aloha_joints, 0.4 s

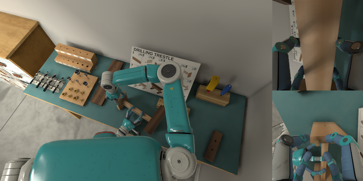R joints 94 25 -91 94 -85 73 -10, 402 -10 172, 0 0 -100, 12 -99 0, 42, tips 0 -29 123, 28 0 123, 0 26 123, -26 0 123. L joints -1 -1 -59 87 -101 -19 145, 340 -128 72, 77 -64 1, -44 -54 -71, 78, tips 0 48 122, 44 0 123, 0 -43 122, -49 0 122. Torso joints 569. Base. Camera 28 -166 1025, 44 4 -90, -4 -100 -7
[-0.022, -0.012, -1.032, 1.523, -1.767, -0.339, 2.525, 0.62, 0.000, 0.048, 0.122, 0.044, 0.000, 0.123, 0.000, -0.043, 0.122, -0.049, 0.000, 0.122, 1.641, 0.434, -1.580, 1.641, -1.490, 1.270, -0.183, 0.34, 0.000, -0.029, 0.123, 0.028, 0.000, 0.123, 0.000, 0.026, 0.123, -0.026, 0.000, 0.123, 0.569, 0.000, 0.000, 0.000]

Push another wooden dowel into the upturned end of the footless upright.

[-0.025, -0.013, -1.030, 1.525, -1.764, -0.336, 2.522, 0.50, 0.000, 0.004, 0.106, -0.016, -0.004, 0.086, 0.005, 0.014, 0.083, 0.008, -0.004, 0.092, 1.659, 0.458, -1.570, 1.720, -1.487, 1.277, -0.125, 0.45, 0.000, -0.035, 0.123, 0.035, 0.000, 0.123, 0.000, 0.035, 0.123, -0.035, 0.000, 0.123, 0.569, 0.000, 0.000, -0.001]
